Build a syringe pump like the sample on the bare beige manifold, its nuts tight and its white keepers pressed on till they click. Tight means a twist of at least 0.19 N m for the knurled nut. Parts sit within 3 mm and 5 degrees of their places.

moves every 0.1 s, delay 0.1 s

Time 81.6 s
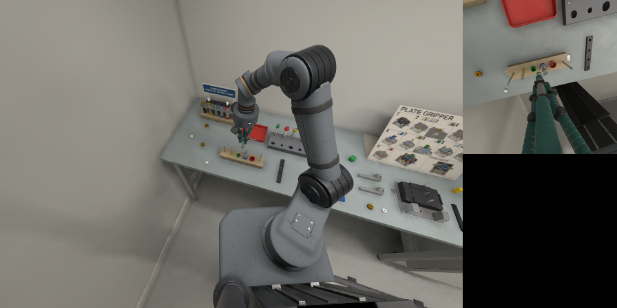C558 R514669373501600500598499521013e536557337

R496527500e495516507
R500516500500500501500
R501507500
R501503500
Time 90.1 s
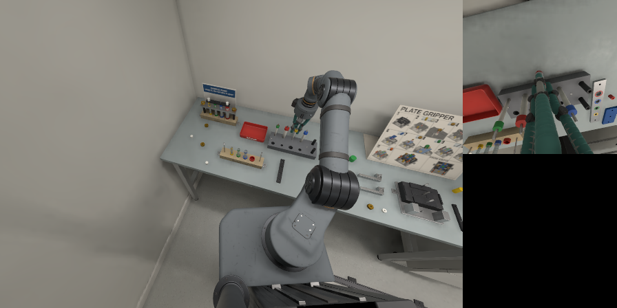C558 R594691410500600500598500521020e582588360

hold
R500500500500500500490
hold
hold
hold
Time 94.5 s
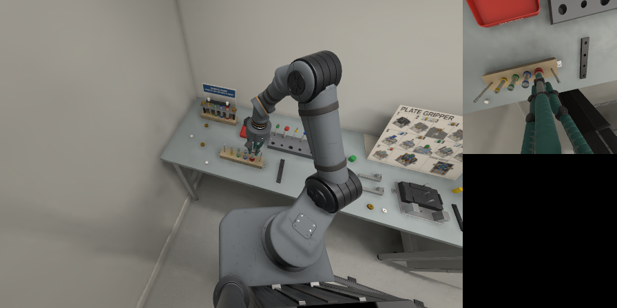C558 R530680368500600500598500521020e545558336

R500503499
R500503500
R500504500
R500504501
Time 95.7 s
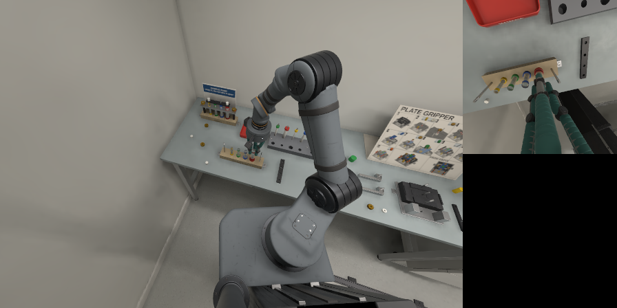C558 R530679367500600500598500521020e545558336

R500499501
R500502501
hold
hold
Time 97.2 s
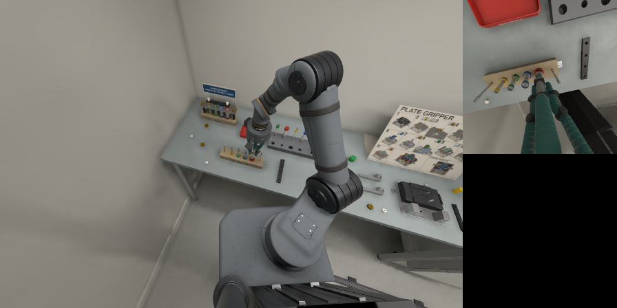C558 R530680367499600502598501521020e546558336

R500504500
R500504500
R500503500
hold
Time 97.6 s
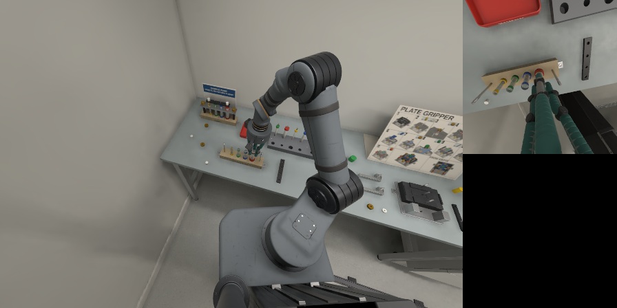C558 R530682367498600501598502521020e546559337

R500500500
hold
hold
R500505500
R500510500
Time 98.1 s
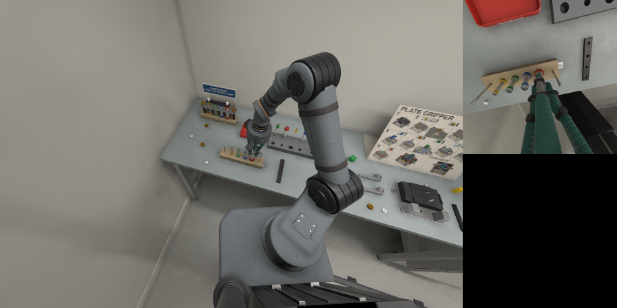C558 R530683367498600501598502521020e545559337

R499509500
R500505500500500500515
R500501500500500500508
R500501500
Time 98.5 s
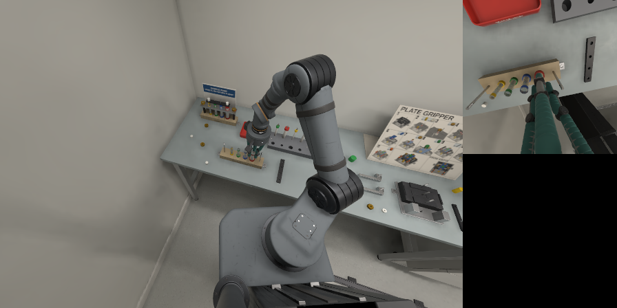C558 R530685367498600501598501521027e545561339

hold
hold
hold
R500491500
R500482500
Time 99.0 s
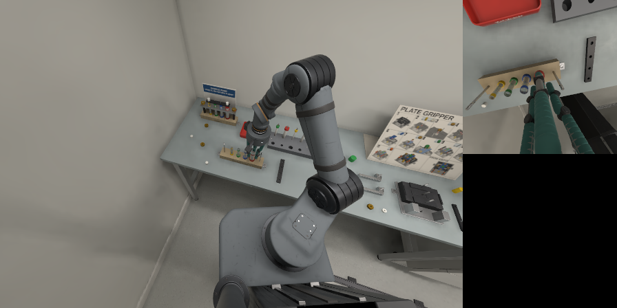C558 R530685367498600501598502521028e545561339

R500480500
R502480500
R509475501
R519471502500500499503
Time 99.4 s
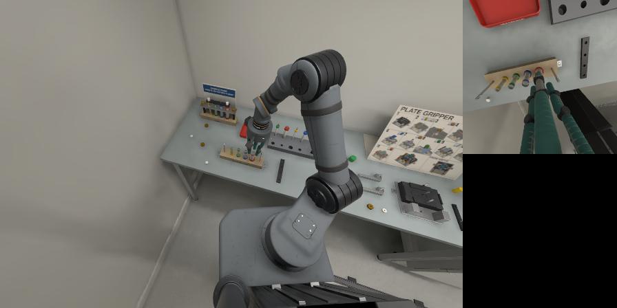C558 R530677367498600502598502521028e547556334

R533476504
R545485506
R551494508499500500500
R554502508
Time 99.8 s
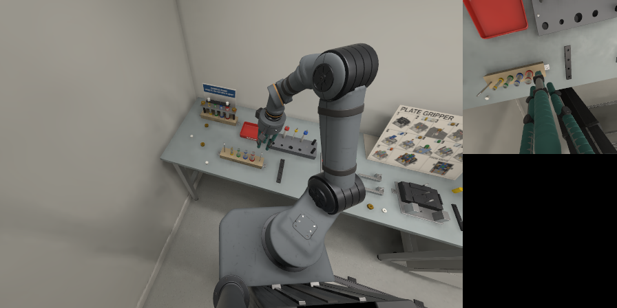C558 R543667369499600502598501521031e557550329

R554508508
R553511508500500499500e529511506
R553512507e529512506
R552513507e529513507
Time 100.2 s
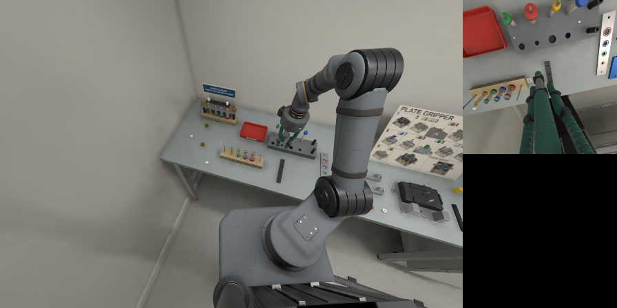C558 R567669372498600501598502521031e570553330

R552514508e529513508
R552515507500500499500e529515508
R552514507e529516508
R551513507e529517507
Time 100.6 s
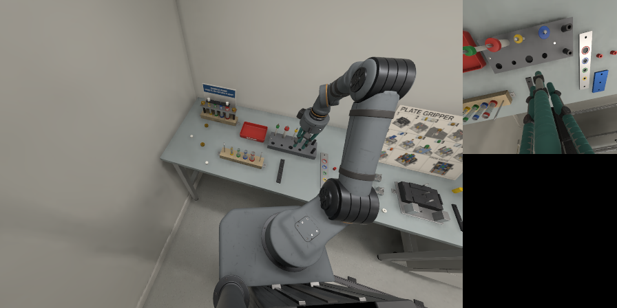C558 R590676375498600500598502522031e584560334

R543512507e525517505
R534511505501500498500
R521509503
R509508502
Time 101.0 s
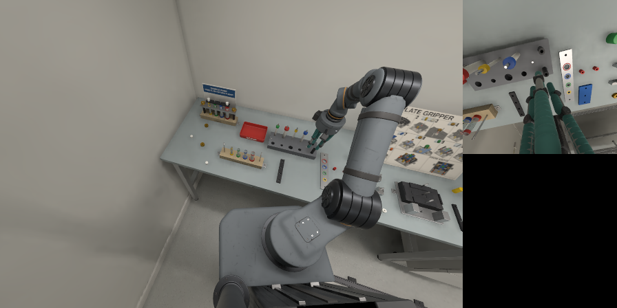C558 R610682377499600500598501521031e596568337

R502505501
R500503500
hold
hold
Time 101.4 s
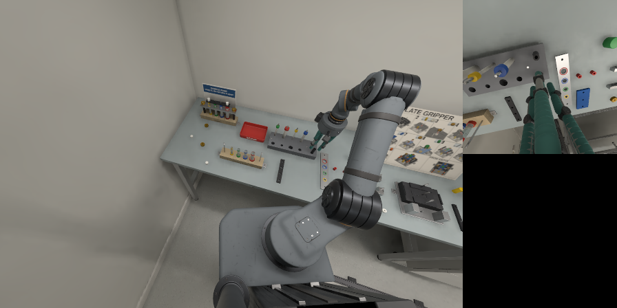C558 R612684377500600500598500522031e596569337

hold
hold
hold
R501507499
R502515497499501500500
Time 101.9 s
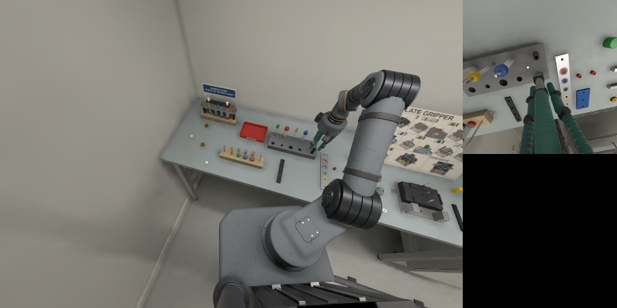C558 R612685377500600500598500522031e597570338

R502518498
R501517500
R500511500
R500505500
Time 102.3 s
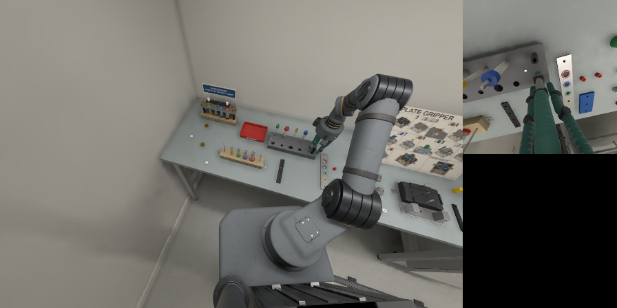C558 R612692377500600499598500521031e598574340

hold
hold
R500500499500500500477
hold
R500500500
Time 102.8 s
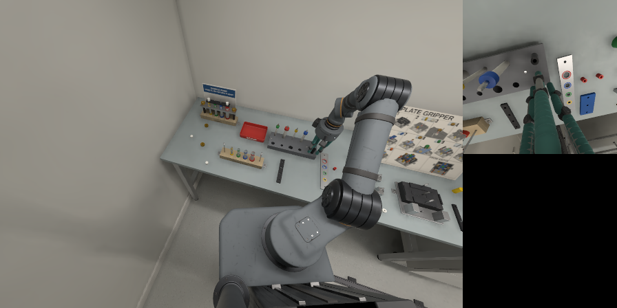C558 R612692377500600499598500521031e598574340

hold
hold
hold
hold
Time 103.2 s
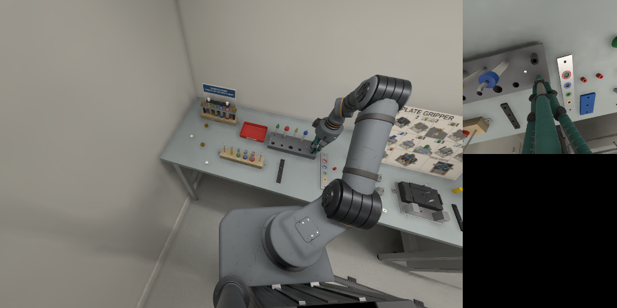C558 R612692377500600499598500521014e598574340

hold
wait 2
R500491500
R500482500
R500479499
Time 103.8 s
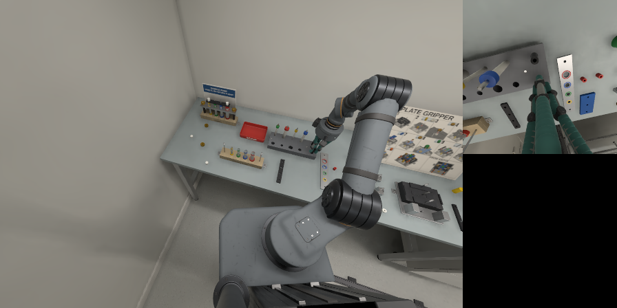C558 R612690376500600500598500521013e597571339

R499480499
R495479500
R489479499
R476478496
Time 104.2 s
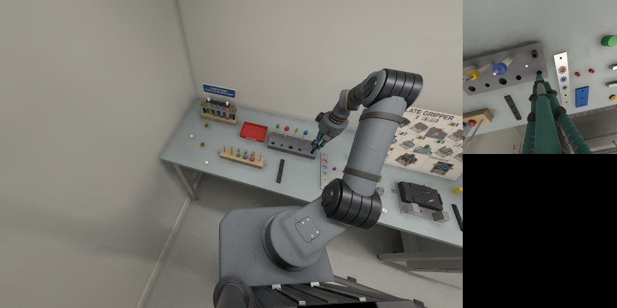C558 R611681376500600500598500521013e596567336

R464479493
R456482492
R452486491
R451489491
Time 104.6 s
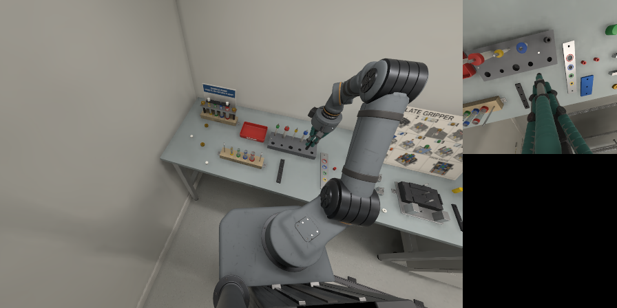C558 R595672374501600500598499521013e583556331

R451490491
R450491491e475491491
R450491491
R451490491
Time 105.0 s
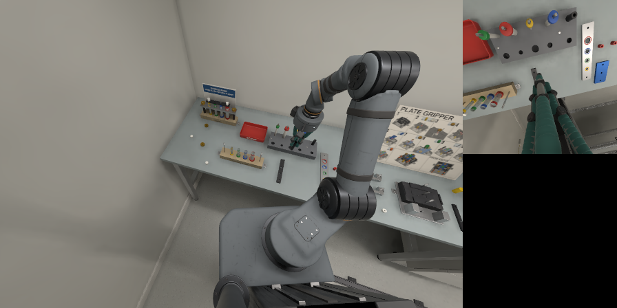C558 R576668370501600500598499521013e574553328

R451490491
R452491491499499501500
R454492492
R460493493
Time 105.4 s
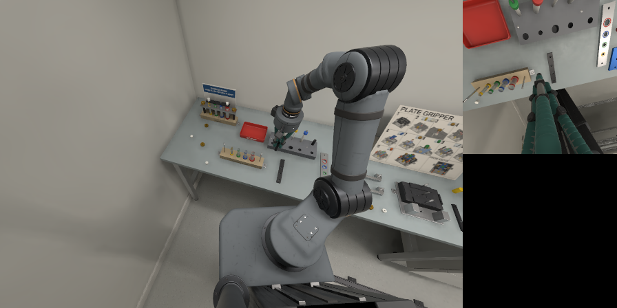C558 R551663366500600500598500521013e561548325

R469495494
R481499496500500501500
R492503498
R497503500
